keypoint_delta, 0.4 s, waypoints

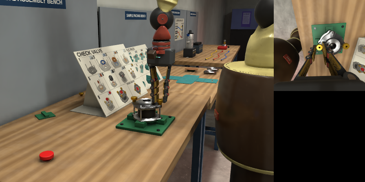R 85 273 938, 0 100 0, -91 0 41, 23. Base. Camera 390, 0 26 97, 100 0 0

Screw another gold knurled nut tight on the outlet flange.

R500499500466501500533501503 B500500500
